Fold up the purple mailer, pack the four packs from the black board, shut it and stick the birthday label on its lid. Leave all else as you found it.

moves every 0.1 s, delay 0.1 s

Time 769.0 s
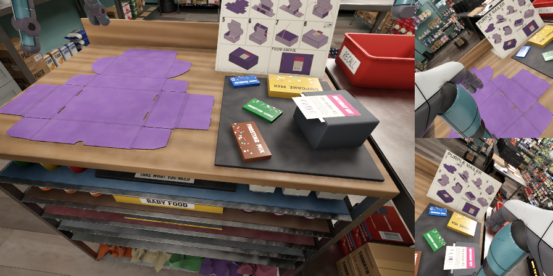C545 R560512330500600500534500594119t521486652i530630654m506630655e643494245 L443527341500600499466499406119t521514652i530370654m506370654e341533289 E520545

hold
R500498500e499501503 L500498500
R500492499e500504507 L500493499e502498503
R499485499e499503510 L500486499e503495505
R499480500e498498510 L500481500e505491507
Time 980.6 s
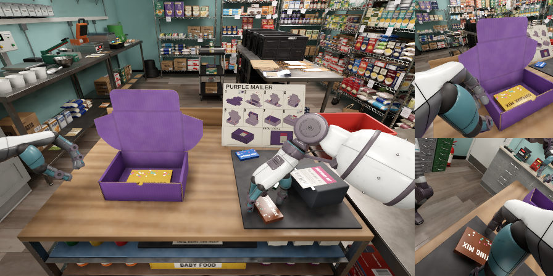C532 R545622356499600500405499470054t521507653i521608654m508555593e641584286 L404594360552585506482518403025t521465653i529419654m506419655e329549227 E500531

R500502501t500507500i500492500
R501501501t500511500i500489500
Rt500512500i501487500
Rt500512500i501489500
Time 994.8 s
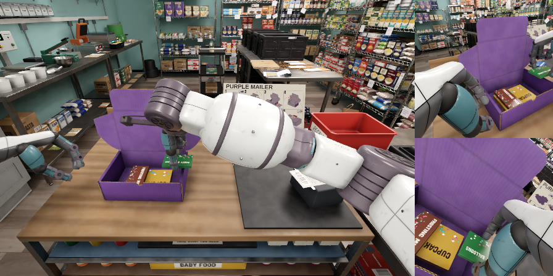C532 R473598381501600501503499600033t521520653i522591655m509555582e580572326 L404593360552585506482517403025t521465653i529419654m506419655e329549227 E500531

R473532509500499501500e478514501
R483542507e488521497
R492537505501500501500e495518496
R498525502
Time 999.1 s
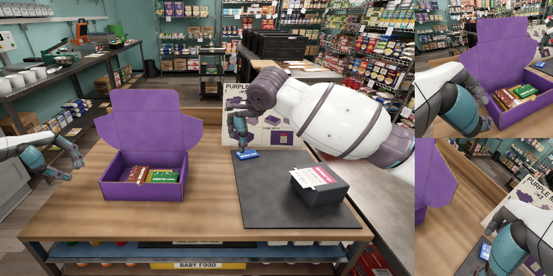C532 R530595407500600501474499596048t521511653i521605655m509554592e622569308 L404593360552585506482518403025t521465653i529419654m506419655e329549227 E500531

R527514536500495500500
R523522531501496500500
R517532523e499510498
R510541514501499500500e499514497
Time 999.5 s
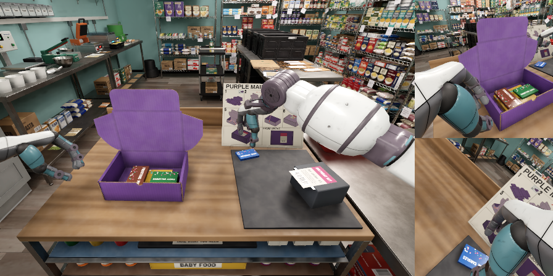C532 R541604420500600501468499595048t521511653i521605655m509554592e621571308 L404593360552585506482517403025t521465653i529419654m506419655e329549227 E500531

R505535507e498515497
R501519502e499509498
Re501501499
R499500499
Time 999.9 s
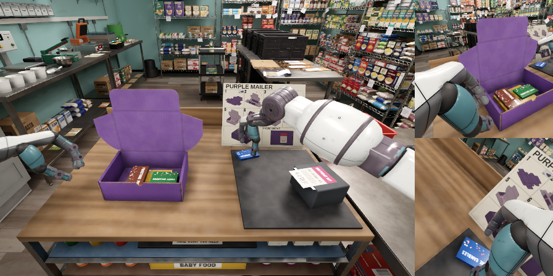C532 R542613422500600501468499595048t521511653i521605655m509554592e620575307 L404593360552585506482517403025t521465653i529419654m506419655e329549227 E500531

hold
hold
R500503500
R500512500
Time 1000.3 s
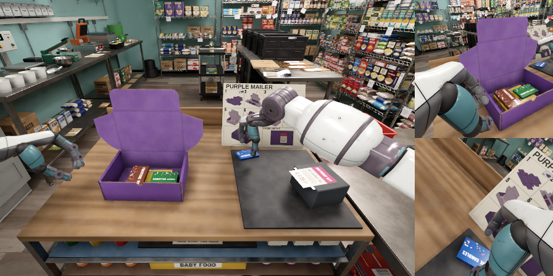C532 R542614422500600501468499595048t521511653i521605655m509554592e620575307 L404593360552585506482517403025t521465653i529419654m506419655e329549227 E500531

R500521500
R500522500
R500515500
R500508500
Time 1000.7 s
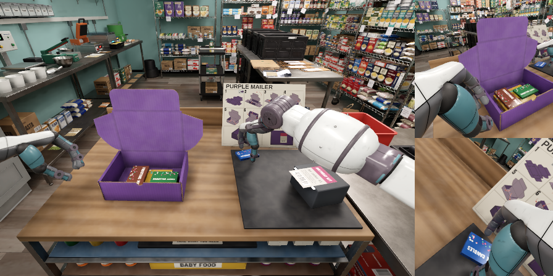C532 R542622422500600501468499595048t521511653i521605655m509554592e620579306 L404593360552585506482517403025t521465653i529419654m506419655e329549227 E500531

R500504500t500503500i500499500
R500503500t500506500i500495500
Rt500510500i500492500
Rt500513500i500490500
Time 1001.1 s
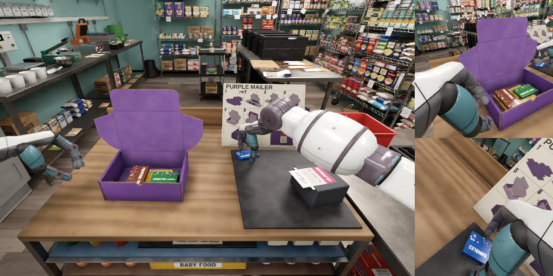C532 R542622422500600501468499595045t521512653i521601655m509554592e620579306 L404593360552585506482518403025t521465653i529419654m506419655e329549227 E500531

R501502501t501512500i501489500
Rt501511500i501489500
R500502501t501510500i501495500
R500502500t500499500
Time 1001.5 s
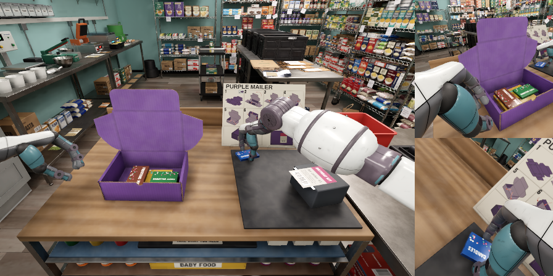C532 R542622422500600501468499595031t521521654i522591655m509554592e620579306 L404593360552585506482518403025t521465653i529419654m506419655e329549227 E500531

Rt500502499i500496499m500500499
Rt501504499i501494499m500499496
R500501500t501506499i501493499
Rm500500496
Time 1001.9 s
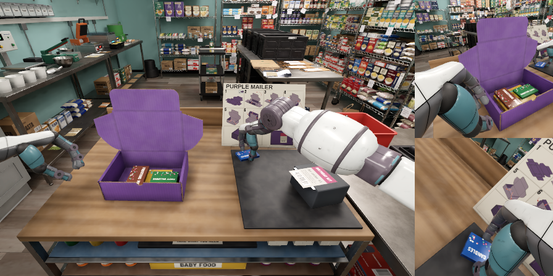C532 R542622422500600501468499595030t521521653i522589655m509553589e620579306 L404593360552585506482517403025t521465653i529419654m506419655e329549227 E500531

Rm500500496
Rm500500496
Rm500500496
R500498500
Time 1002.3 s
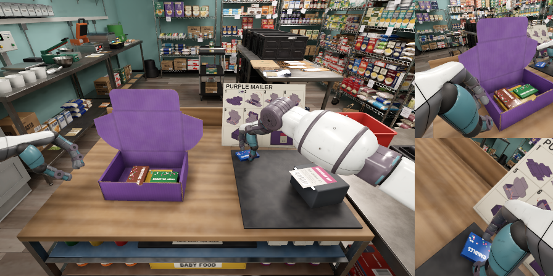C532 R542622422500600501468499595030t521521653i522589655m509553584e620579306 L404593360552585506482517403025t521465653i529419654m506419655e329549227 E500531

R500489500m500501497
R500478501
R499468499
R497463496
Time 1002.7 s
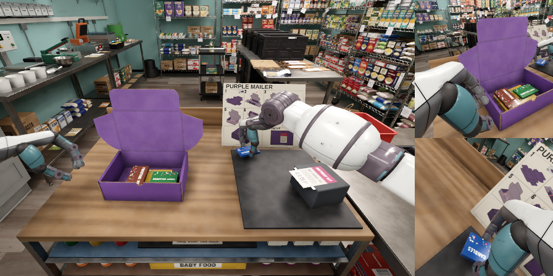C532 R542613422500600501468499595030t521521653i522589655m509554581e620576307 L404593360552585506482517403025t521465653i529419654m506419655e329549227 E500531

R493461491e502483504
R489464485500501500500e503483503
R482472477500502500500
R477481470499504500500
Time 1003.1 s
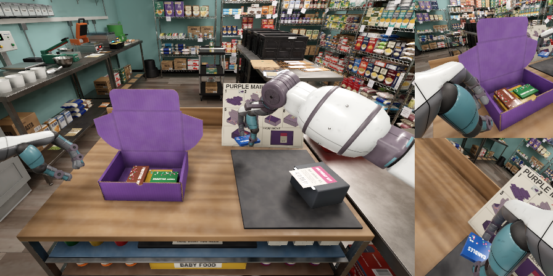C532 R537598415500600502469498595030t521521653i522589655m509554581e622570308 L404593360552585506482517403025t521465653i529419654m506419655e329549227 E500531

R473489464499505500500
R470493462500506500500
R468497460499507500500e496500503
R468498459499508500500e493500505
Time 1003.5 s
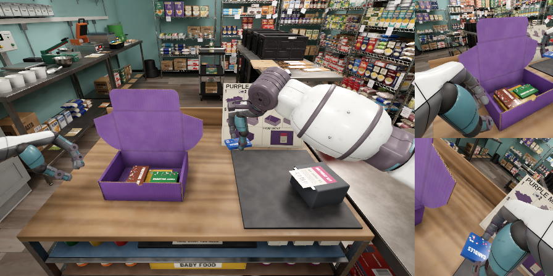C532 R524595399499600502478498597030t521521653i522589655m509554581e621570308 L404593360552585506482517403025t521465653i529419654m506419655e329549227 E500531

R468499460499508500500e490501507
R468500460499508500500
R466499464499508499500
R463499471499507499500
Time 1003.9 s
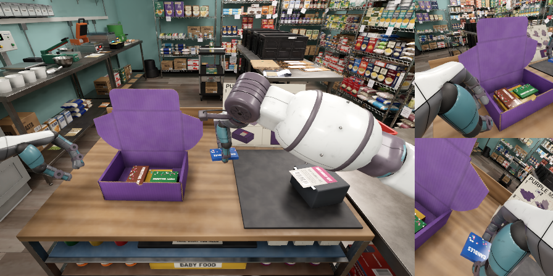C532 R510594382500600502490498599030t521521653i522589655m509554581e616571311 L404593360552585506482517403025t521465653i529419654m506419655e329549227 E500531

R458500482499506500500
R454502491499504500500e460499521
R451502499499503499500e456498521
R450502505500503499500e452498520
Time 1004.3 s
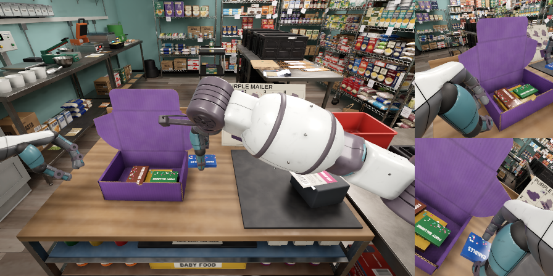C532 R491594377500600501497499600030t521521653i522589655m509554581e599572320 L404593360552585506482517403025t521465653i529419654m506419655e329549227 E500531

R450505508500503500500e452499517
R452508509500502500500e454501514
R458514509501501500500e460505510
R465523510501501500500t502506500i500494499m500501499e467509505
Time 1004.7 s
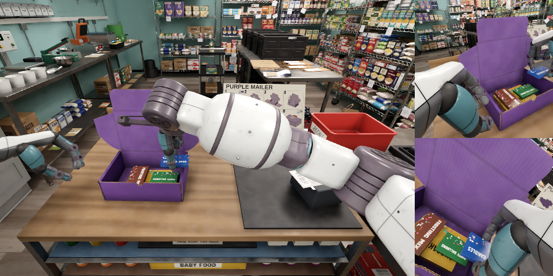C532 R471598381501600501501499600030t521521653i522589655m509554581e579572326 L404593360552585506482517403025t521465653i529419654m506419655e329549227 E500531

R474532509e477514501
R483536507e486517498
R492529504e495515497
R498516502
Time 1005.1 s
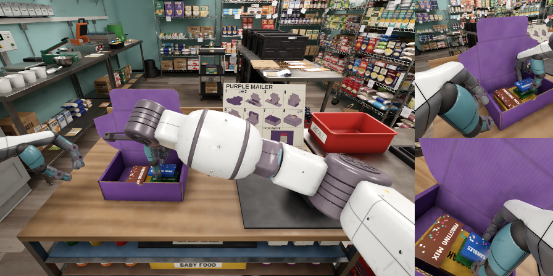C532 R462611383501600501501499600030t523521653i522589655m509555580e571578326 L404593360552585506482517403025t521465653i529419654m506419655e329549226 E500531

R501510500
R501509500t499506499
R500506500
hold
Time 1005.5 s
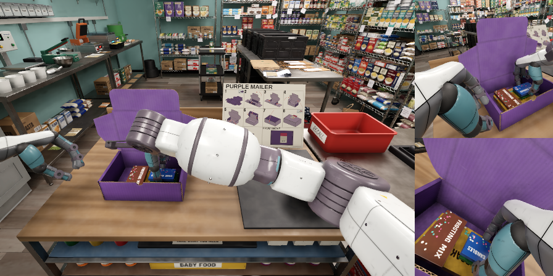C532 R462615384500600501501499600030t522521653i522589655m509555580e571580325 L404593360552585506482517403025t521465653i529419654m506419655e329549227 E500531

R500500500
hold
Rt500505500i500496500
R500500500t500502500i500499500
R500501500t500499500i500500499
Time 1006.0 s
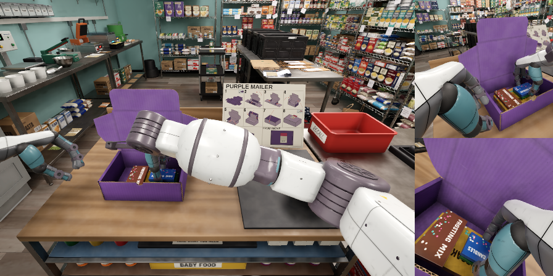C532 R462615384500600501501499600031t522521653i522590655m509555580e572580325 L404593360552585506482517403025t521465653i529419654m506419655e329549227 E500531

Ri500500499
Rt500499500i500501500
Rt500499500
Rt500497500i499503500
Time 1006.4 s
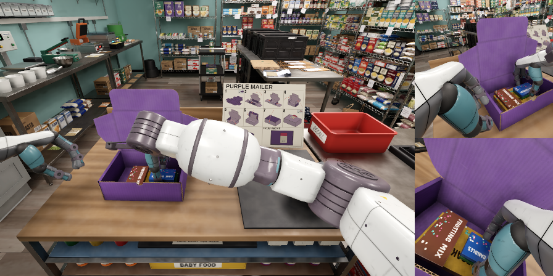C532 R462615384500600501501499600033t521520653i522591654m509555580e572580325 L404593360552585506482517403025t521465653i529419654m506419655e329549227 E500531

Rt500494500i499508500m500499504
Rt500496500m500500507
Rt500499500i500505500m500500507
Rm500500507
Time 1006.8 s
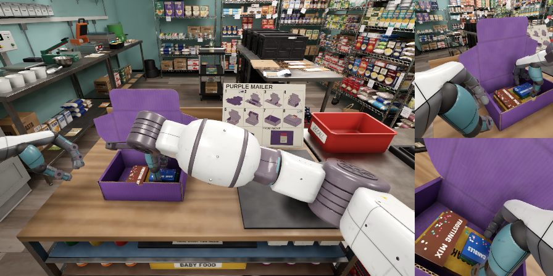C532 R462615384500600501501499600041t521515653i521599654m509555587e572580325 L404593360552585506482517403025t521465653i529419654m506419655e329549227 E500531

Rm500499505
R500497500m500500504
R502479499
R506460497t500502500i500498500e504480505 L503500500500499500500
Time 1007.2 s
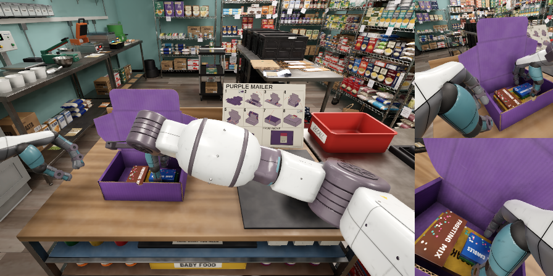C532 R463612383500600501501499600041t521516653i521600654m509555592e572579325 L404593360552585506482517403025t521465653i529419654m506419655e329549226 E500531

R512457494500500501500t500505500i500495500e511479504 L519502501500495502500
R517465492500500502500i500495500e516485501 L537503503500491505500
R524474493499500504500t500504500i500495500e525494496 L548506504501490506500
R529479495499499507500t500504500i501495500e534500492 L551509504501490505500
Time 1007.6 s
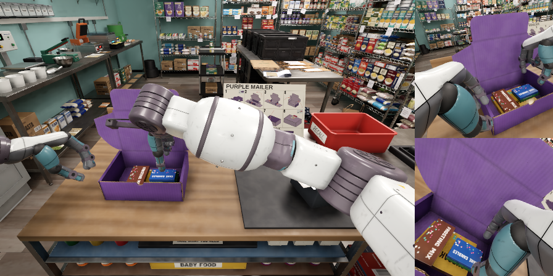C532 R469596381497600502501498600034t521520653i521594655m509555593e579573326 L417595362547588511491517402025t521465653i529419654m506419655e330552232 E500531

R533488499499498511500t500504500i501495500e543509486 L550515503501493503500
R533494503498497514500t500504500i501495500 L547520502501495502500
R533497506498497517500t500504500i500496500 L534521501
R532499508498497519500t500504500i500496500 L519520500
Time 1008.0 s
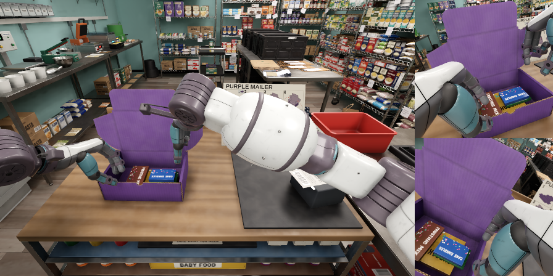C532 R482592381477597500497500600026t521525653i522588655m509555593e598579318 L435603362543589515499517401025t521465653i529419654m506419655e334560244 E500531

R532500509498497519500t500504500i500496500 L509518499
R531500509498497519500t500504500i500496500e541520469 L507517499t500498500i500499501m500502500
R531501510498497520500t500504500i500496500e538519468 L505512499t500494500i500502501m500505500
R532502511498498520500t500505500i501496500 L502505500t500494500i500504500m500506500
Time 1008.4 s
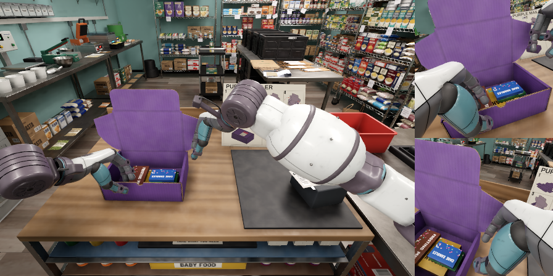C532 R495591385451587495493501600019t522530653i523584655m509555593e616588305 L439610362543589515499517401022t521462654i529419655m506421655e335564246 E500531

R531503511499498519500t500505500i501496500 L501502500t500494500i500506500m500506500
R529502513499497518500t500505500i501496500 Lt500495500i500506500m500506500
R525503518499497516500t500505500i500496500 Lt500495500i500506500m500506500
R521503525499498514500t500505500i500496500 Lt500495500i500507500m500506500
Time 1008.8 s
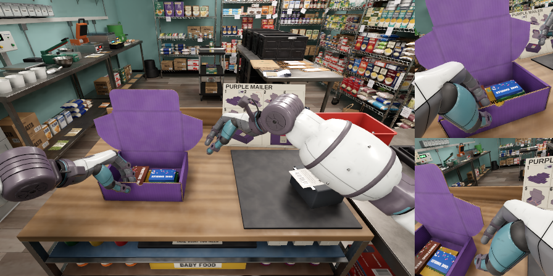C532 R506591391431572492488500599010t522536653i524579655m509555593e625595295 L439610362543589515498517401007t521455654i529426655m506429655e335564246 E500531

R513504535499499510500t500505500i500496500 Lt500495500i500506500m500506500
R507504543499500506500t499505500i500496500 Lt500495500i500507500
R499505545t500505500i501496500e477497520 Lt501493497i500505498m500503498
R493504543t500505500i501496500e474494523 Lt502483493i500510495m500505496
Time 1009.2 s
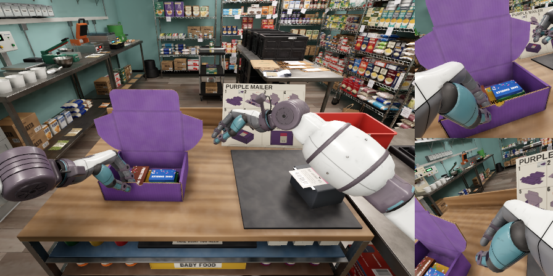C532 R510593407424564490487501599001t521542653i524574655m509555593e619596299 L439610362543589515498517401000t521453654i529432655m506434655e335564246 E500531

R484504533t500505500i500496500e474496521 Lt503474489i500515493m501508495
R476504521t500505500i500496500e476499516 Lt503474489i499515493
R469504510t500505500i500496500e478501513 L500499500501500500500i499516493m501509496
R465504503t500505500i501495500e479502510
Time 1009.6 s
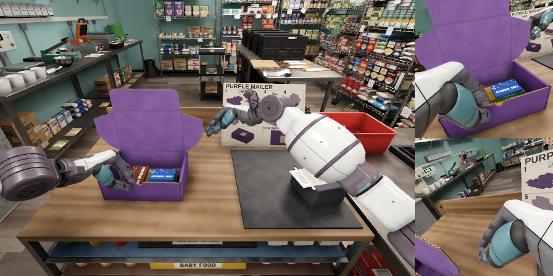C532 R501594418424564490487501599000t522548654i524569655m509555593e608595307 L439610362542589515498517401000t522451653i529433654m506434654e335564246 E500531

R473504499t500502499i500498499e486503506
R488501499t501510497i502490497m500500498e495501502
Rm500499496
Rt500504499i501496499
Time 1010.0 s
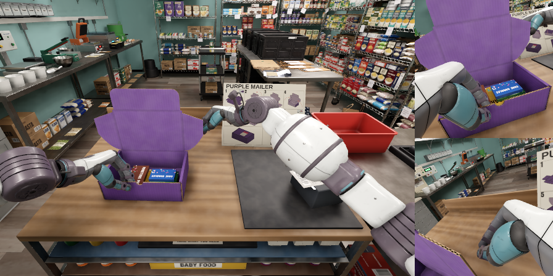C532 R494595418424565490488500599000t522551653i525566655m509554591e604595308 L439610362542589515498517402000t522451653i530433654m506434654e335564246 E500531

Rt500504499i500496499m500500496
Rt500503499i500497499m500500496
hold
Rm500500498
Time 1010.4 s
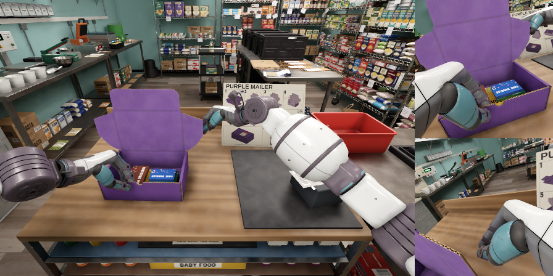C532 R494595418424565490488500599000t521550653i525567655m509554585e604595308 L439610362542589515498517402000t522451653i530433654m506434654e335564246 E500531

hold
R499500500i501497499
hold
hold
R500500488 L500506499
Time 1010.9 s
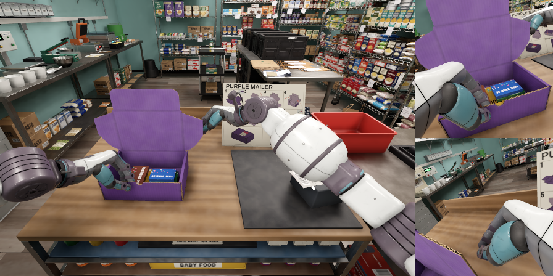C532 R493595418424565490488500599000t521550653i525567655m509554585e604595308 L439610362542589515498517402000t522451653i530433654m506434654e335564246 E500531

R499500475500501500500 L500511499
R500500468500503500500i500497499 L500511499
R499500466500506501500m500500501
R497502466500511500500t500503498
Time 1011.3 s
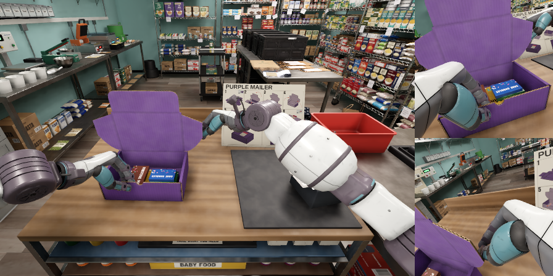C532 R493595406424564495493500600000t521551653i525567655m509554585e611600303 L439611363543589516498519402000t523449652i530432654m506433654e335564246 E500531

R495503468500515500500i501497499
R490503471501517501500t500501499i501497499
R486504475502518501500e492522490 L500510501
R482502480504517501500t501504499i501493498
